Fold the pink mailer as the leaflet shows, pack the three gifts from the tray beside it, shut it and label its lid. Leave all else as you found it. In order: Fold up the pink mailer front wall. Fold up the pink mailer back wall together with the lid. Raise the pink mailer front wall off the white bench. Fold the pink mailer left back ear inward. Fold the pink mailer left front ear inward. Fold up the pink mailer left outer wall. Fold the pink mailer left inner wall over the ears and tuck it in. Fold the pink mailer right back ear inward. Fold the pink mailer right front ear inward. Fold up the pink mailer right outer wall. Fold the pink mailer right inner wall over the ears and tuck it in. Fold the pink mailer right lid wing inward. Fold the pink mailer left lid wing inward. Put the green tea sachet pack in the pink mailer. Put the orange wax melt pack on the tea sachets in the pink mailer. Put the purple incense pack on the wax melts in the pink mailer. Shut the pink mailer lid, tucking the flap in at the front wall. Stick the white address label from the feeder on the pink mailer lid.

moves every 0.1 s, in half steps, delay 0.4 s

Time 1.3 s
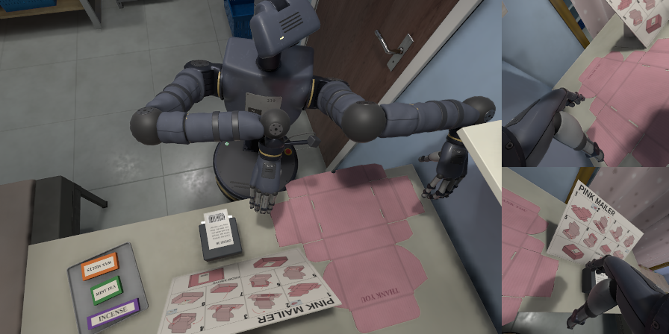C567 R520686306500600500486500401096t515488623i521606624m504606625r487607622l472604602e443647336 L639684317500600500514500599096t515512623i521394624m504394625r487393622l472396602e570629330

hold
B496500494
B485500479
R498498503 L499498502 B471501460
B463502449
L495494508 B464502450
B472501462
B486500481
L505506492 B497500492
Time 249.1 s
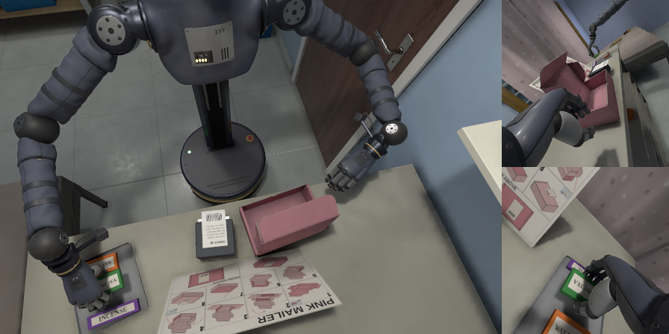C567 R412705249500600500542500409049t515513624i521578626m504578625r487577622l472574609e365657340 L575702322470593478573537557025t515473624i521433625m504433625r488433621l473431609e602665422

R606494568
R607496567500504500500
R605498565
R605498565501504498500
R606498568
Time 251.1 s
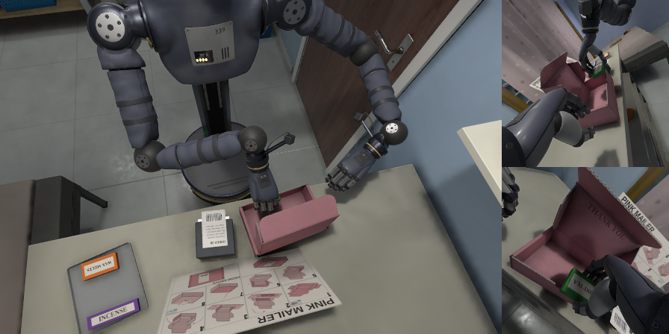C567 R527703304500600500535500406049t515513624i521578626m504578625r487577622l472574609e439678330 L576702322470593477573537557025t515473624i521433625m504433625r488433621l473431609e602665422

R509568479e502492494
R503568488e500494496
R500556493e500492493
R498540496e502488489
R498526499e501490491
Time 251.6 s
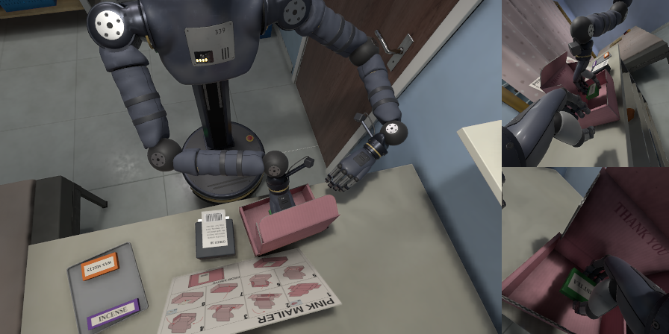C567 R536718294500600500535500406049t515513624i521578626m504578625r487577622l472574609e446673328 L575702322470593478573537557025t515473624i521433625m504433625r488433621l473431609e602665422

R498514499500502500500t500509499i500496499m500497499e502492494
Rt500503500i500499500m500499500r500499500
R499500502500500500500t500499500i500501500m500501500r500501500l500501500
R500496500t500498500i500502500m500502500r500502500l500503500
R500496500t500497500i500503500m500504500r500504500l500504500
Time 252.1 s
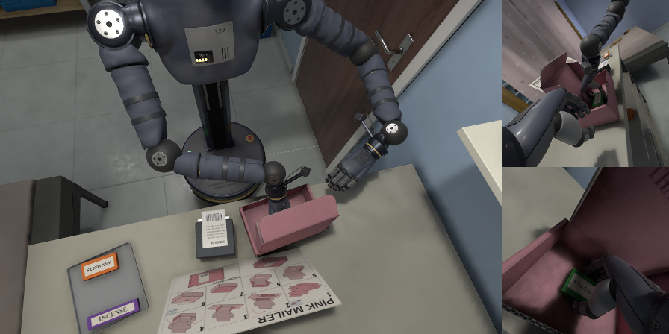C567 R536728293500600500534500406050t515513624i521578625m504578625r487577622l472574609e447671326 L575702322470593478573537557025t515473624i521433625m504433625r488433621l473431609e602665422

R500496500t500496500i500504500m500504500r500505500l500505500
R500496500t500495500i500507500m500507500r500508500l501510500
Rt500497500m500505500
Ri500503500
Rl500503500
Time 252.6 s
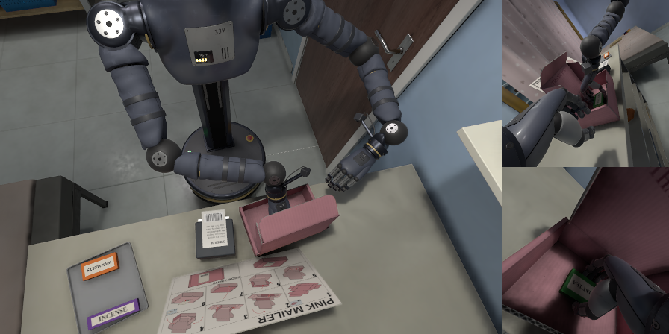C567 R536727294500600500534500406059t515509625i521582626m504582626r487583622l472580610e447670326 L575702322470593477573537557025t515473624i521433625m504433625r488433621l473431609e602665422

hold
R499496502
R499480502t500501500
R498460503
R494436506l499502499
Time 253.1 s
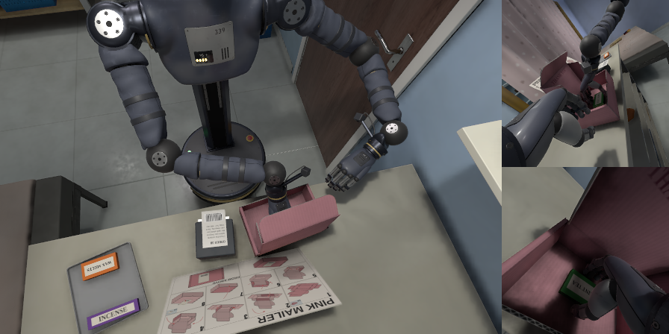C567 R536727293500600500534500406065t515506624i521587626m504587626r487587622l473589609e447670326 L575702322470593478573537557025t515473624i521433625m504433625r488433621l473431609e602665422

R490420512e488472478
R477420528l499503499e479476477
R464430546e467486481
R444446557
R428458556
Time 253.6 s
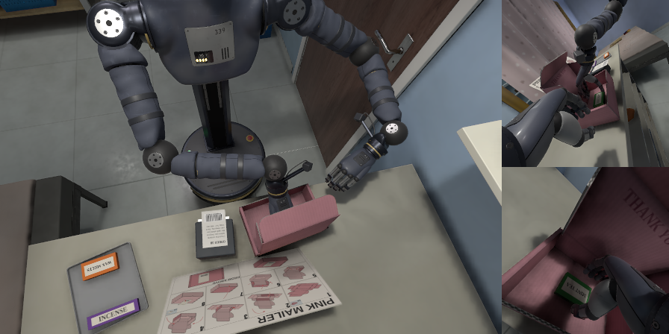C567 R535714295501600500534500406065t515507624i521587626m504587626r487587622l473587610e445667323 L575702322470593477573537557025t515473624i521433625m504433625r488433621l473431609e602665422

R403474528
R386484493e392496490
R376492470e377488495
R376496460i500501500r500498500l500500499e372484503
R376498456t500505500i500499500m500499500e371480512
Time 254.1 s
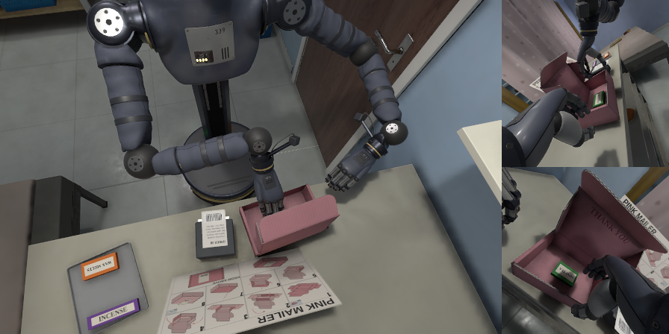C567 R515700306501600499534499406065t515507624i521587626m504587626r487587622l473588610e430666319 L576702322470593477573538557025t515473624i521433625m504433625r488433621l473431609e602665422

R376496453t500501500i500498500e372472522
R375498450t500503500i500499500m500498500e374466533
R373502449t500499500i500499500m500499500e379462544
R372504448l499503499e387458551
R372504448e398452555
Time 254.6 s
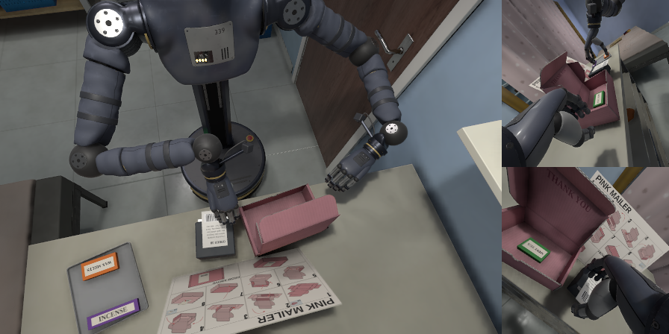C567 R485699296501600500534500406061t515510625i521586626m504586626r487586622l474585610e395661321 L575702322470593478573537557025t515473624i521433625m504433625r488433621l473431609e602665422

R372502448
R372502448
R374504448
R374504448
R372506448
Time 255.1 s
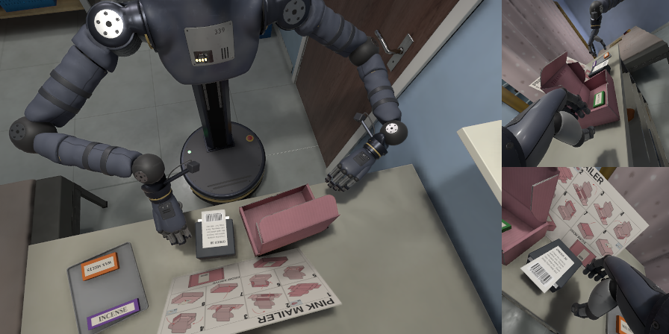C567 R451699282500600500534500406061t515509625i521585626m504585626r487586622l474584611e366649335 L575702322470593477573537557025t515473624i521433625m504433625r488433621l473431609e602665422

R374510448
R386522452
R398536458
R408548462
R417550466
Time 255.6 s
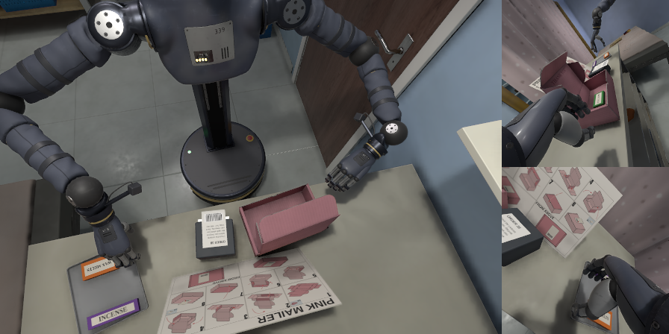C567 R413701267501600500534500406061t515509625i521585626m504585626r487586622l474584611e352638348 L575702322470593477573537557025t515473624i521433625m504433625r488433621l473431609e602665422

R435544475
R454532482
R475516491
hold
hold
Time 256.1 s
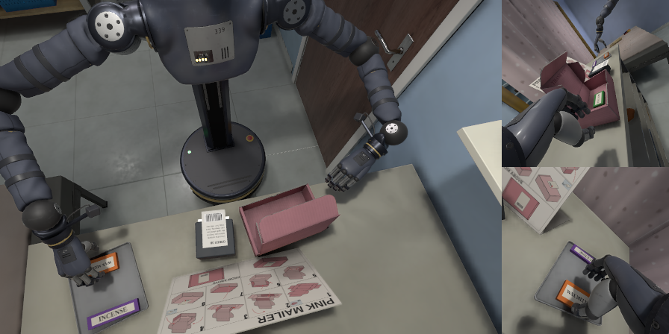C567 R393712258501600500534500406061t515509625i521585626m504585626r487586622l474584611e352639350 L575702322470593478573537557025t515473624i521433625m504433625r488433621l473431609e602665422

hold
R500500500
hold
R500506500e502496494
R502518501
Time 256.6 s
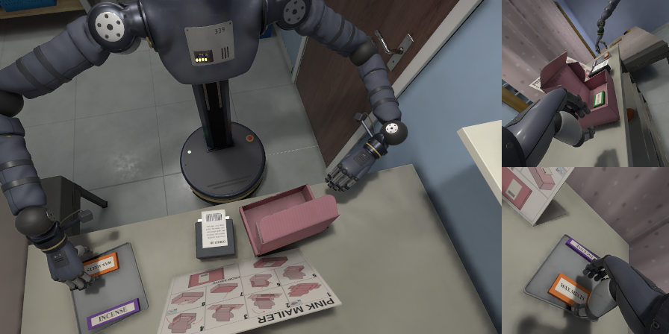C567 R390714257500600500534500406061t515509625i521585626m504585626r487586622l474584611e352640349 L575702322470593478573537557025t515473624i521433625m504433625r488433621l473431609e602665422

R500530500
R502546501
R503548499499502502500
R502540497
R503528492500500500500
R505514484
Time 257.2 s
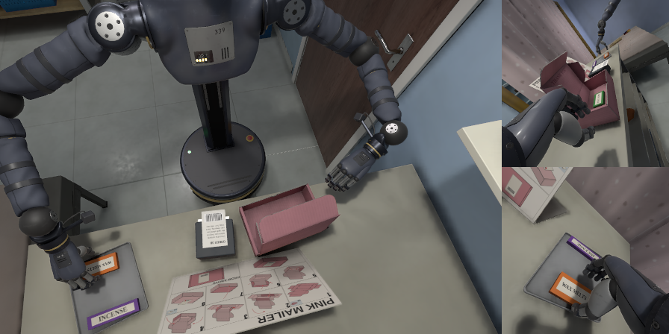C567 R390721257500600500534500406061t515509625i521585626m504585626r487586622l474584611e353642348 L575702322470593477573537557025t515473624i521433625m504433625r488433621l473431609e602665422

R506510483
R505514484
R502514489t500507501
Rt500508501i500496500m500495500r500495500l499502499
Rt500508501l499502499
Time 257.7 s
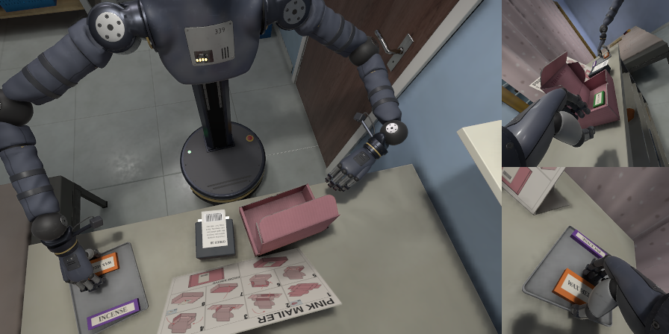C567 R391726255500600500533500406068t515502624i521585626m504585626r487586622l474584611e356646345 L575702322470593477573538557025t515473624i521433625m504433625r488433621l473431609e602665422

Rt500508501i500496500m500495500r500495500l499502499
Ri500495500m500495500r500495500l499503498
Rt500508501i500495500m500495500r500495500l499504498
Rt500503501i500495500m500494500r500494500l499506498
Ri500494500m500494500r500494500l499508498
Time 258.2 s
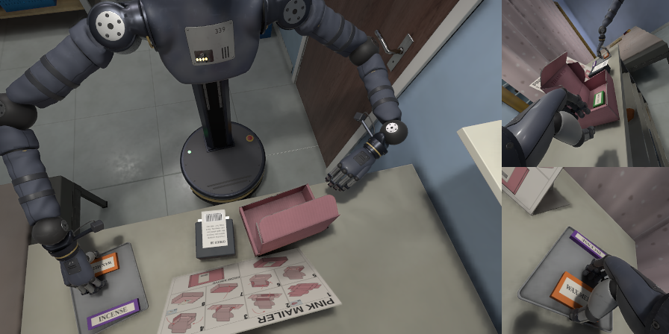C567 R391727253500600501533501406068t515498624i521582626m504581626r487581622l474582611e357647344 L575702322470593477573538557025t515473624i521433625m504433625r488433621l473431609e602665422

Ri500494500m500494500r500494500
Rt500502501i500494500m500494500r500494500
R499512502i500494500m500494500r500494500
Rt500501500i500494500m500494500r500494500
Rt501500500i500494500m500494500r500494500
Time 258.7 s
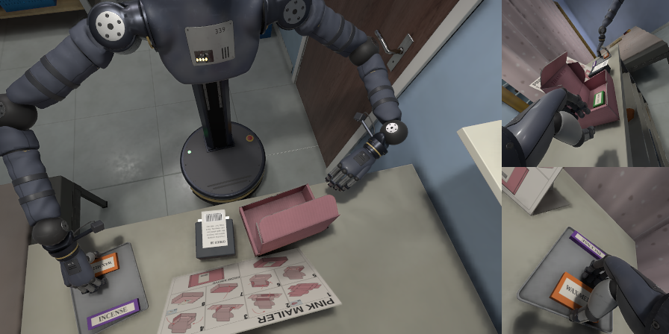C567 R391727253500600501533501406060t515496624i521572626m504571626r487572622l473588609e358647343 L576702322470593477573538557025t515473624i521433625m504433625r488433621l473431609e602665422

Ri500494500m500494500r500494500
Ri500493499m500494499r500494500
Rt500501500i500493499m500499499r500494499
Ri500494500r500494499
Rt500506501i500499499m500498499r500499500
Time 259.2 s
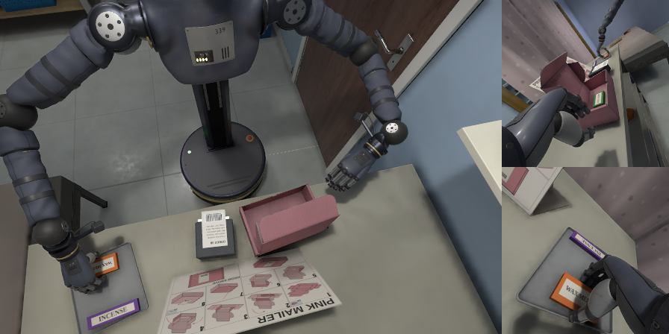C567 R391727253500600501533501406053t515495624i521564626m504562626r487563622l472590609e358647343 L576702322470593477573538557025t515473624i521433625m504433625r488433621l473431609e602665422

Rt501511502i500498499m500497500r500499500
Rt501515502i499496498m500496499r500498499
hold
Ri500494498
hold
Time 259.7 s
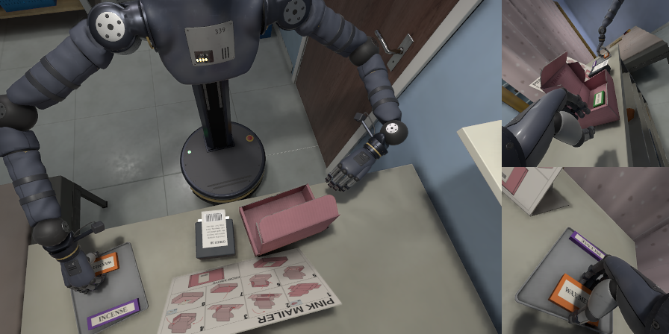C567 R392727253500600500533500406049t515495624i521559625m504559625r487558622l472590609e358647343 L576702322470593477573538557025t515473624i521433625m504433625r488433621l473431609e602665422

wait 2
R498506503
R498496503
R498480503
R499458502
R500450500t499514501
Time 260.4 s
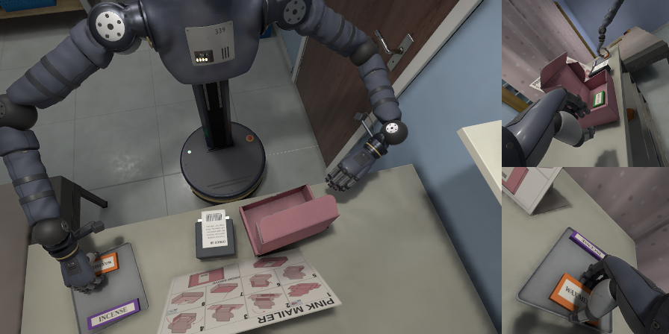C567 R391727253500600501533501406048t515496624i521559625m504559625r487558622l472590609e358647343 L575702322470593477573538557025t515473624i521433625m504433625r488433621l473431609e602665422

R500458500
R500476500
hold
hold
hold
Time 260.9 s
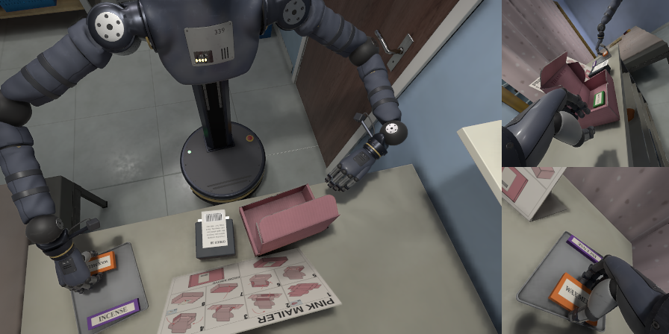C567 R391719253500600500533500406048t516496624i521559625m504559625r487558622l472590609e355643346 L575702322470593477573537557025t515473624i521433625m504433625r488433621l473431609e602665422

Rt498513501i499494498m500496498
R511490505
R528476511
R550458523
R574440533
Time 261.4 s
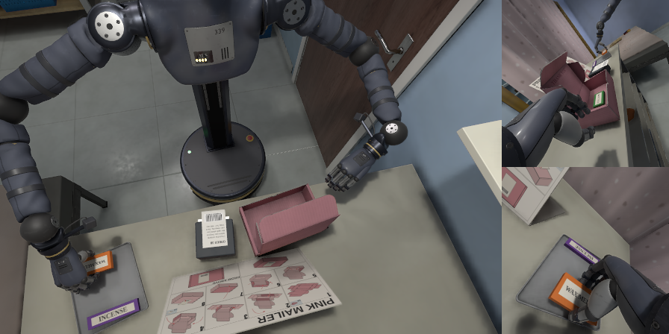C567 R391717253500600500533500406048t515496624i521559625m504559625r487558622l472590609e355642346 L575702322470593478573537557025t515473624i521433625m504433625r488433621l473431609e602665422

R591436540
R599446545
R606462547e512500482
R609478549
R611490550
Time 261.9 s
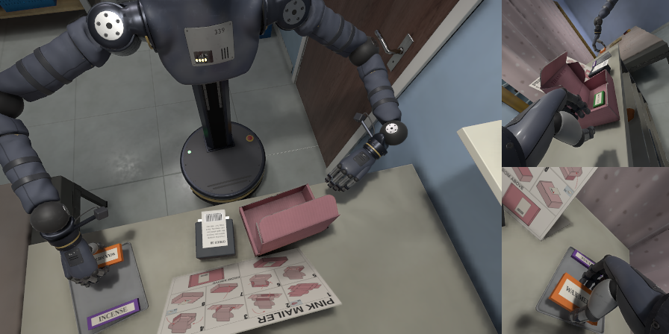C567 R406705260500600499533499406048t515496624i521559625m504559625r487558622l472590609e353639347 L575702322470593478573537557025t515473624i521433625m504433625r488433621l473431609e602665422

R612498551
R613498549
R613500549
R612498551e566538450
R612498551e576536449
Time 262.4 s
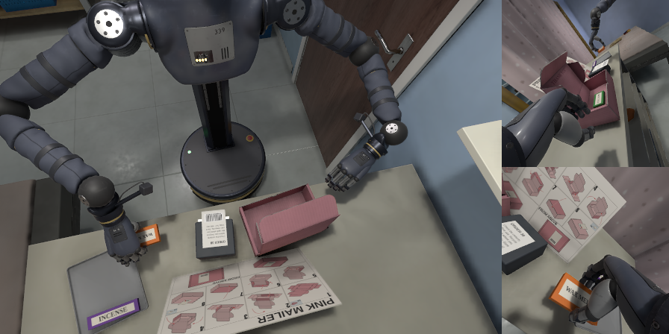C567 R439700275500600499533499406048t515496624i521559625m504559625r487558622l472590609e359644340 L575702322470593478573537557025t515473624i521433625m504433625r488433621l473431609e602665422

R612498551e586538451
R612498551e596538455
R612500551e603536459
R612500548e611532464
R613502546e615528472
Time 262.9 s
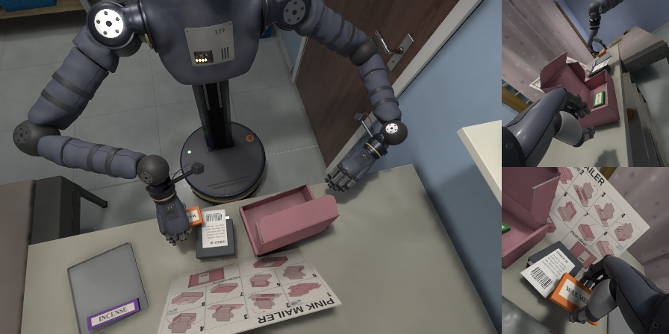C567 R466699287500600500533500406048t515496624i521559625m504559625r487558622l472590609e378654327 L575702322470593478573537557025t515473624i521433625m504433625r488433621l473431609e602665422

R615502543e620524480
R615504543e622520488
R615506543e621516497
R614510530e615510505
R608516510e606502509
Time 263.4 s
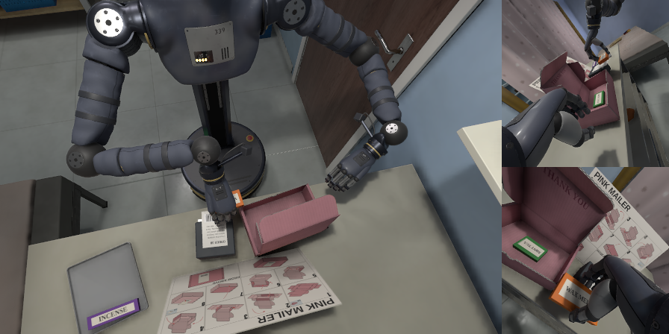C567 R500700301500600500533500406048t515496624i521559625m504559625r487558622l472590609e408663318 L575702322470593478573537557025t515473624i521433625m504433625r488433621l473431609e602665422

R593522481
R576528449
R557538437
R541548441t498513501m501495498r501499500
R526558455
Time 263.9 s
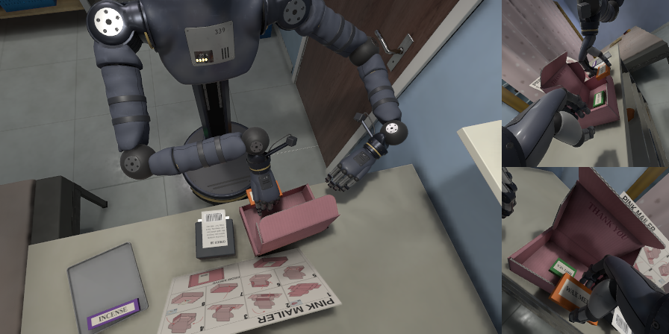C567 R528704303499600500533500406048t515496624i521559625m504559625r487558622l472590609e437665320 L576702322470593478573537557025t515473624i521433625m504433625r488433621l473431609e602665422

R513566473e516510513
R503562488e507500504
R497546493e504496498
R496530495
R497520498
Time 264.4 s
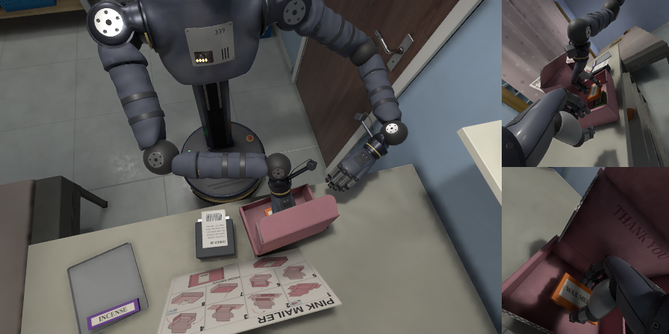C567 R537719292499600500533500406048t514496624i521559625m505559625r488559622l472590609e448666323 L576702322470593477573537557025t515473624i521433625m504433625r488433621l473431609e602665422

R497514501t500507501i500498499m500498499r500499500
Rt500501500i500501500m500501500r499500500
R497510501t500499500i500502500m500502500r500501500l500501499
R496504502t500498500i500503500m500503500r500503500l500503499
R496498507t500497500i500504500m500504500r501504500
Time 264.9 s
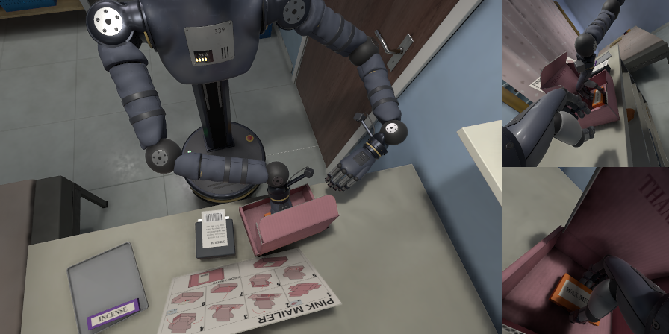C567 R537724291500600499533499406048t514496624i521559625m505559625r488559622l472590609e448665323 L575702322470593477573537557025t515473624i521433625m504433625r488433621l473431609e602665422

R495498508t501494499i500513500m500512500r500510500l500508497
R496498507t501496499i500520500m500516500r500515500
Rt501500501i500522500m500520501r500519500l500502499
Rt501504501m500516500l500498501
R500500500t501506501r500511499l500496502
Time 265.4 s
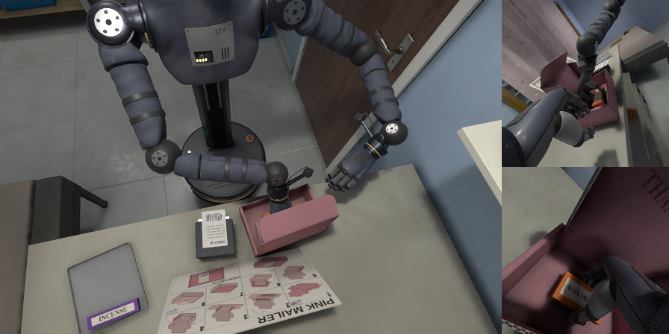C567 R536724292500600500533500406060t514491623i521566625m504566625r488565623l472594608e448666324 L575702322470593478573537557025t515473624i521433625m504433625r488433621l473431609e602665422

Rt500507501r500507499l500495502
Rt500506500
Rt500506500
R499488502t500506500
R499472502t500506500
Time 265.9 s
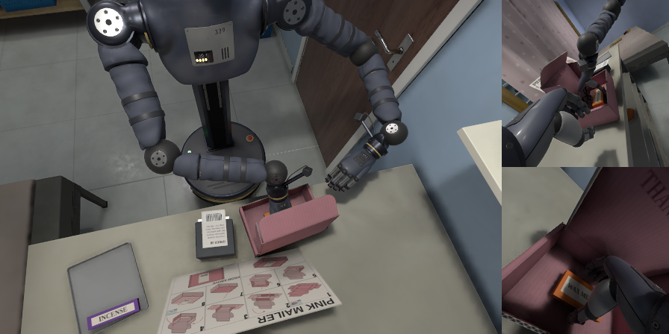C567 R536724293500600500533500406078t515495624i521588625m504588625r488587622l472593608e447666324 L575702322470593477573537557025t515473624i521433625m504433625r488433621l473431609e602665422

R498448503
R497428505502500501500
R486424517e484470478
R470430535e469476478
R454444553e459490483
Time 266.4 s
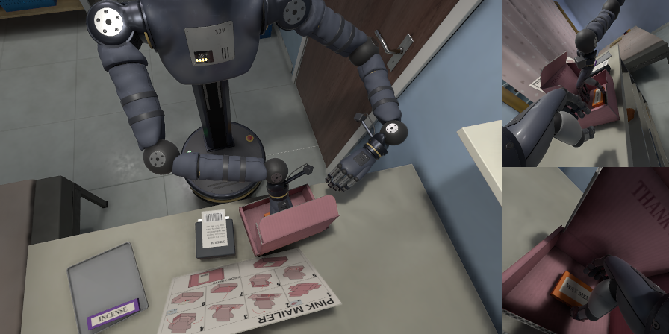C567 R536718293500600500533500406069t515504624i521588625m504588625r488589622l472591609e446664322 L575702322470593478573537557025t515473624i521433625m504433625r488433621l473431609e602665422

R441460562e450502489
R424474548e433506490
R403482518e409502489
R388490490e391498492
R384496470t500501500i500499500m500499500l500499500e381492497
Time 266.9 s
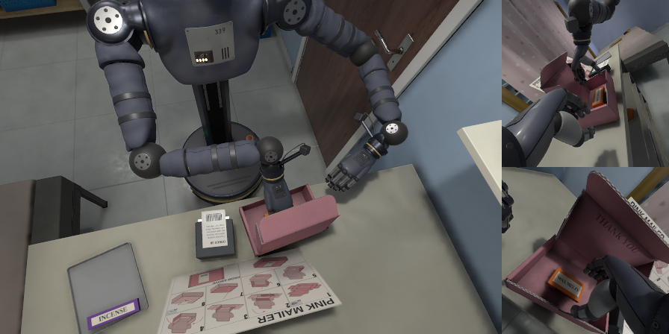C567 R527702303500600500533500406068t515505624i521588625m504588625r488589622l472591609e438660317 L575702322470593478573537557025t515473624i521433625m504433625r488433621l473431609e602665422

R385498457t500510500i500490500m500491500r500491500l500490501e379484503
R388500449t500503500i500498500m500499500r500494500l500494500e381478511
R391500440t500507500i500496500m500498500r500494500l500495500e385474519
R395500430500498500500i500495500m500495500r500495500l500496500e396472526
R399502421i500495500m500495500e405470529
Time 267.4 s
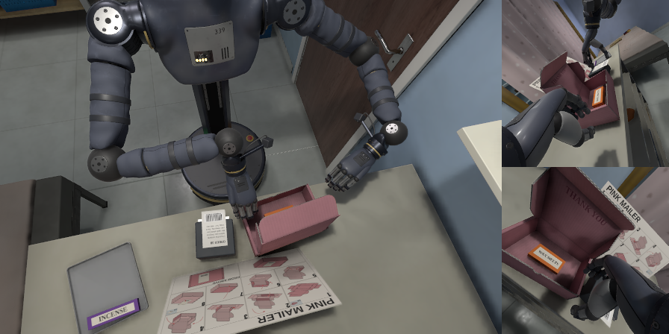C567 R495699299500600500533500406058t515510624i521582625m504583625r488584622l472584610e410659316 L575702322470593478573537557025t515473624i521433625m504433625r488433621l473431609e602665422

R400504415500498500500t500504500i500496500m500495500e419470529
R402502413t500501500i500499500m499500500e431472529
R403502414500498500500t500506500i500497500m500499500e442472527
R403502414t500501500i500499500
R403502414t500505499i500496500m500498500
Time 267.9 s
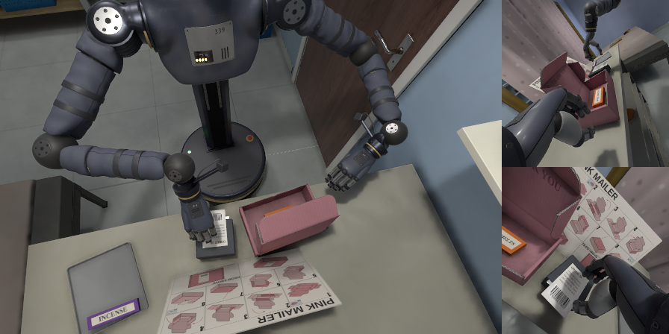C567 R468699279500600500535501406048t515516624i521578625m504579625r488578622l472579609e383651323 L575702322470593477573537557025t515473624i521433625m504433625r488433621l473431609e602665422

R403502414t499499500i500501500
R404502412500498500500i500501500
R404506412m500499500
R403510414
R411520421497498501500t500499500e511498490
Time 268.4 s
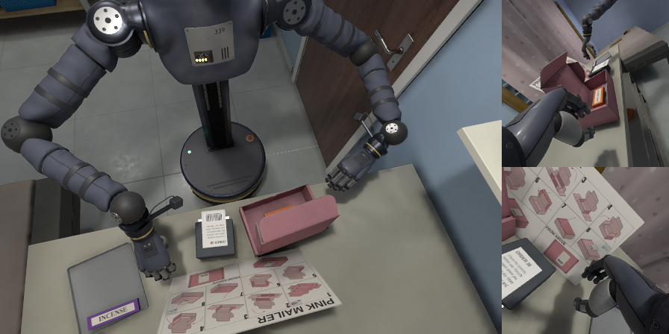C567 R441700255500600501536501407042t515519624i521576625m504577625r488578622l472579609e371645328 L575702322470593477573537557025t515473624i521433625m504433625r488433621l473431609e602665422

R421532430e519504486
R430542438
R435548442
R446544451
R459536464
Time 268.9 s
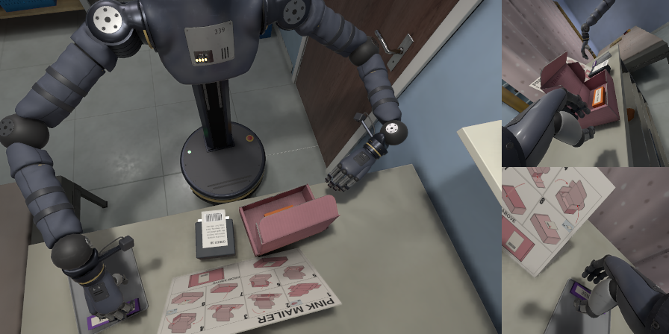C567 R420704235500600501537501407044t515517624i521576625m504577625r488578622l472579609e373644327 L575702322470593477573537557025t515473624i521433625m504433625r488433621l473431609e602665422

R475520479
R490508494
hold
hold
R500502500
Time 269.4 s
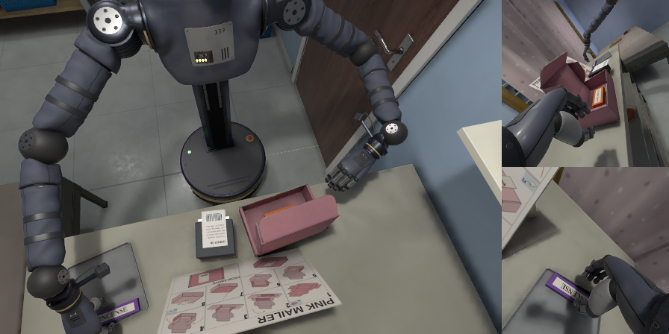C567 R407714224500600500537500407044t515517624i521576625m504577625r488578622l472579609e383649322 L575702322470593478573537557025t515473624i521433625m504433625r488433621l473431609e602665422

R499512502500502500500
R499524502500504500500
R497540501500506500500
R497548501500506500500
R498544506
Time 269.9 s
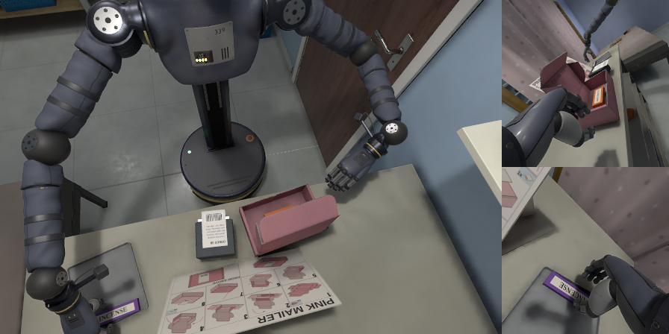C567 R407715224500600500537500407044t515517624i521576625m504577625r488578622l472579609e383650322 L575702322470593478573537557025t515473624i521433625m504433625r488433621l473431609e602665422

R497532508
R494518513
R494510517
R494512517
R496510509
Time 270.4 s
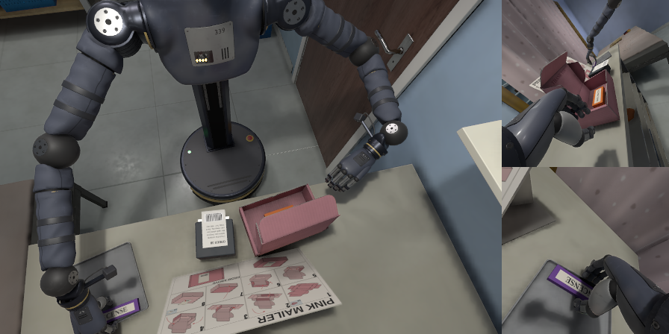C567 R406726225500600500533500406044t515517624i521577625m504577625r488578622l472579609e386654322 L575702322470593478573537557025t515473624i521433625m504433625r488433621l473431609e602665422

R498506503
hold
hold
Rt500504500i500496500m500496500r499496500l500497500
Rt500505500i500495500r499495500l500496500
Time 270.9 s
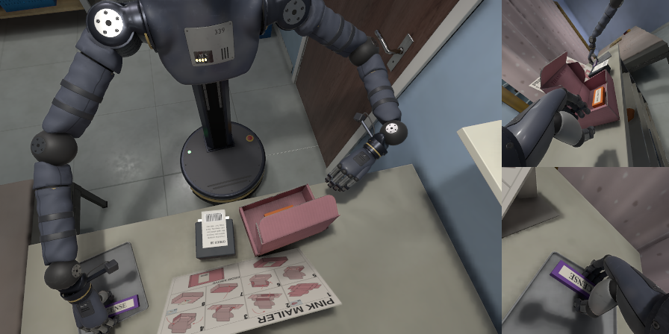C567 R405728228500600500534500406045t515517624i521577625m504577625r488578622l472579609e383656324 L575702322470593478573537557025t515473624i521433625m504433625r488433621l473431609e602665422

Rt500505500i500495500m500496500r500495500l500496500
Rt500504500i500495500m500496500r500494500l500496500
Rt500504500i500495500m500496500r500494500l500496500
Rt500499500i500499500m500496500r500494500l500495500
Rm500495500r500499500l500495500
Rt500505499i500497499m500501500r500499499l500495500
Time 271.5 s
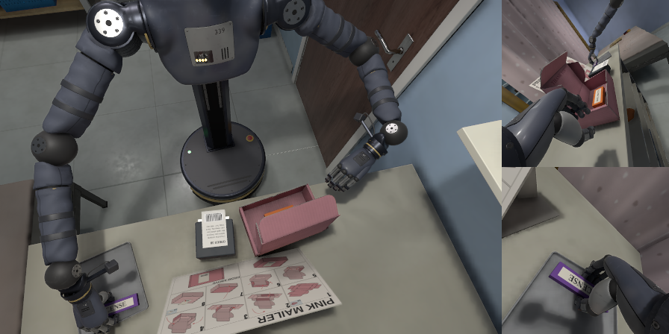C567 R405728228500600500534500406034t515522624i521571625m504572625r487571622l472574609e383656324 L575702322470593478573537557025t515473624i521433625m504433625r488433621l473431609e602665422

Rt501511498i500495499m500501500r500499499
Rt501514497i500494499m500500499r500498499
Rm500497499
Ri500493499
Rt500511498
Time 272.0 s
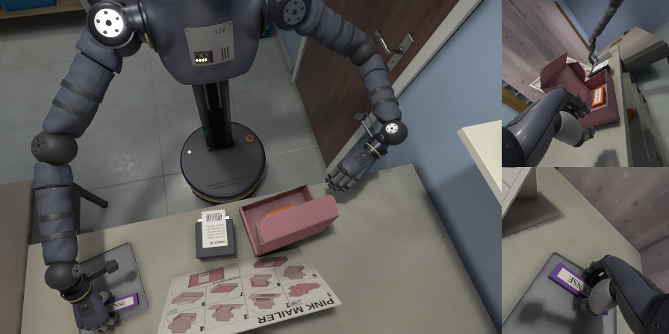C567 R405728228500600500534500406033t515522624i521569625m504569625r487568622l472567609e383656324 L575702322470593478573537557025t515473624i521433625m504433625r488433621l473431609e602665422

hold
R500498500
R500490500
R500478500
R499462502
R499452502e476472504
R499458502e480474501
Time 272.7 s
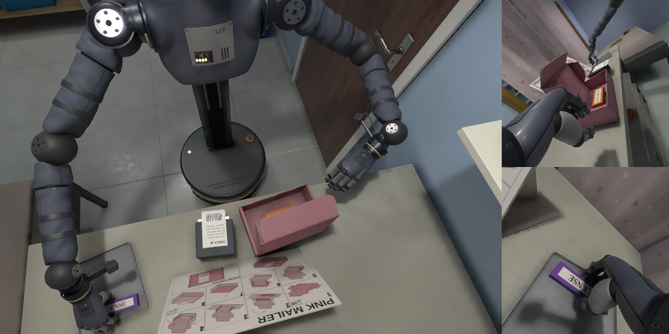C567 R405728228500600500534500406031t516523624i521569626m504569625r487568621l472566609e383655324 L575702322470593478573537557025t515473624i521433625m504433625r488433621l473431609e602665422

R500470500
R500486500
R501494498
hold
hold
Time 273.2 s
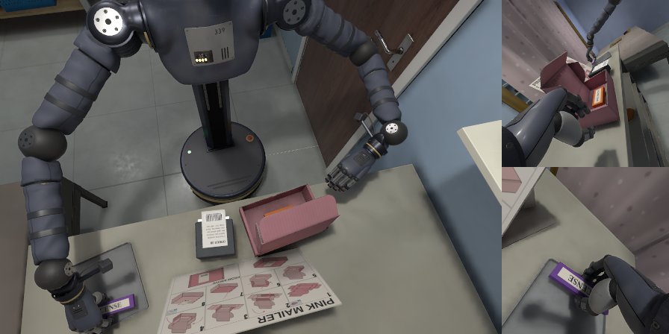C567 R405718228500600500533500406031t516523624i521569626m504569625r487568621l472566609e378650325 L575702322470593477573537557025t515473624i521433625m504433625r488433621l473431609e602665422

R515484514t499511498i500493498
R534464529
R555444545
R571434560
R583440570
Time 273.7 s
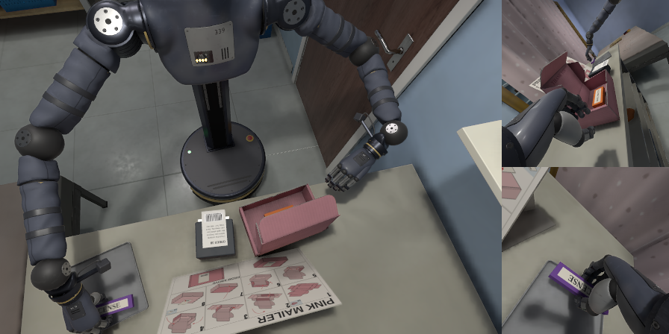C567 R406716229500600500534500406031t515523624i521569626m504569625r487568621l472566609e376649326 L575702322470593478573537557025t515473624i521433625m504433625r488433621l473431609e602665422

R590454575
R595472578
R597486579e504502498
R598496580e513506491
R598496580e521512485
